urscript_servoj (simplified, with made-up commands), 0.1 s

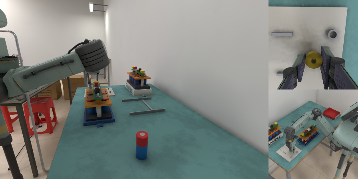R joints 22 108 -78 115 112 -93 6, 549 267 42, 0 0 -100, -100 0 0, 25. Torso joints 519. Camera 550 -599 284, 29 91 -29, 96 -29 2
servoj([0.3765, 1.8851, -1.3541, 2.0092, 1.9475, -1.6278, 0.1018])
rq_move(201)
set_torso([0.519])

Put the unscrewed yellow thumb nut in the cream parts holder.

servoj([0.3770, 1.8663, -1.3756, 2.0238, 1.9231, -1.6114, 0.1093])
rq_move(213)
